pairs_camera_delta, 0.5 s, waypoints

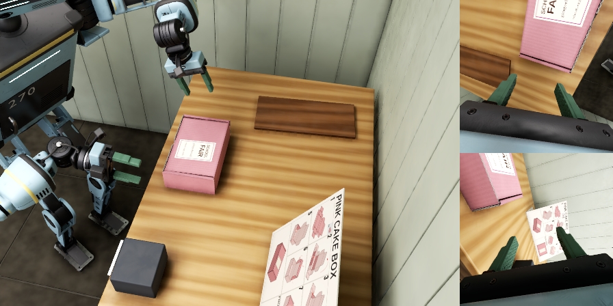R -257 50 1226, 97 25 1, 17 -61 -77, 70. L -96 -197 1381, 34 65 68, -92 9 37, 70. Base. Camera 1118, -1 -64 -77

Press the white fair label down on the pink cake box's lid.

done
